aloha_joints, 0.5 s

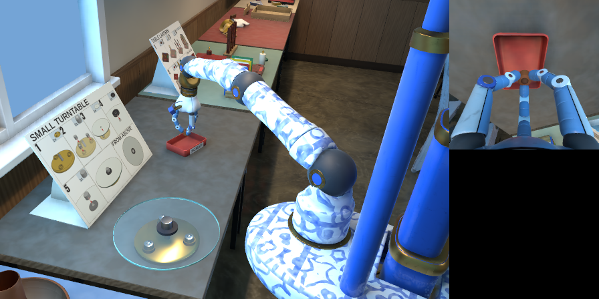R joints 25 68 -4 35 4 73 9, 660 -290 74, 6 -3 -100, 81 -58 7, 18, tips 0 -16 146, 15 9 147, -16 9 146. Torso joints 508. Base. Camera -69 815 770, 39 -77 -51, -87 -48 6
[0.429, 1.184, -0.075, 0.614, 0.075, 1.274, 0.149, 0.13, 0.000, -0.016, 0.146, 0.015, 0.009, 0.147, -0.016, 0.009, 0.146, 0.508, 0.000, 0.000, 0.000]

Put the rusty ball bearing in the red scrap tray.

[0.425, 1.219, -0.074, 0.670, 0.076, 1.182, 0.148, 0.03, 0.000, -0.007, 0.143, 0.004, 0.002, 0.141, -0.005, 0.003, 0.140, 0.508, 0.000, 0.000, 0.000]
